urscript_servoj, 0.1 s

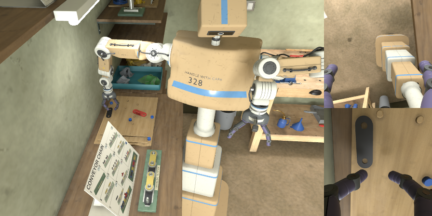R joints 23 92 -132 83 18 8 -15, -63 -642 84, -3 0 -100, -29 96 1, 33, tips 0 -25 146, 0 24 147. L joints 126 26 -104 107 -83 32 -101, 356 200 444, 0 0 -100, 0 -100 0, 126, tips 0 75 146, 0 -74 147. Torso joints 715. Base. Camera 1121 74 1160, -75 -23 -63, -28 96 0
servoj([0.3967, 1.6014, -2.3041, 1.4463, 0.3142, 0.1435, -0.2698]) # right
rq_move(189) # right
set_thumb([0.000, -0.025, 0.146]) # right
set_index([0.000, 0.024, 0.147]) # right
servoj([2.2037, 0.4496, -1.8147, 1.8712, -1.4459, 0.5531, -1.7550]) # left
rq_move(0) # left
set_thumb([0.000, 0.075, 0.146]) # left
set_index([0.000, -0.074, 0.147]) # left
set_torso([0.715])
set_base([0.000, 0.000, 0.0000])

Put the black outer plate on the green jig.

servoj([-0.0239, 1.4695, -2.1344, 1.1766, 0.6015, 0.2216, -0.0864]) # right
rq_move(188) # right
servoj([2.2072, 0.4500, -1.8119, 1.8684, -1.4510, 0.5573, -1.7591]) # left
set_torso([0.714])
set_base([0.000, 0.000, 0.0002])
